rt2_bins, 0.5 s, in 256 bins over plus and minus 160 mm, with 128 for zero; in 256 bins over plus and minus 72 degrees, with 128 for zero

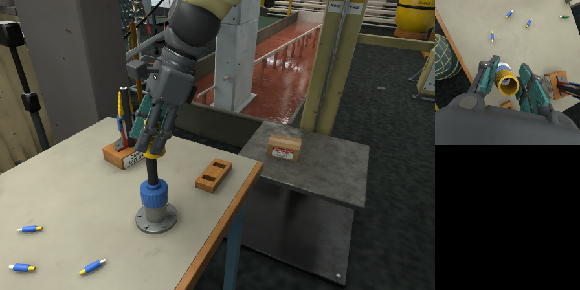R 782 -228 220, 15 39 -91, 94 -35 1, 41. Camera 346 19 513, 60 -60 -53, -69 -72 4

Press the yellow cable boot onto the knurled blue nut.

0 130 133 102 128 128 128 183
